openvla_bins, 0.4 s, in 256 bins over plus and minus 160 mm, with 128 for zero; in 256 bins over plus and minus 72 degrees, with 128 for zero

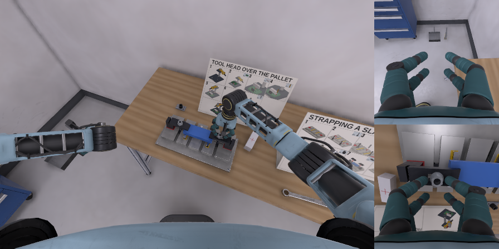R 161 34 778, -4 54 84, -95 -28 13, 29, tips 19 -23 131, 19 23 131, -19 22 131, -19 -22 131. L -389 56 627, -69 8 72, 42 -76 49, 30, tips 18 23 131, 19 -23 131, -19 -23 131, -19 23 131. Base. Head 0 57. Camera 1588, 0 -54 -84

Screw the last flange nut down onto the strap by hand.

116 131 126 128 83 59 67 128 128 128 128 128 128 128 128 128 128 128 128 128 128 128 128 128 128 69 128 128 128 128 128 128 128 128 128 128 128 128 128 128 128 128 128
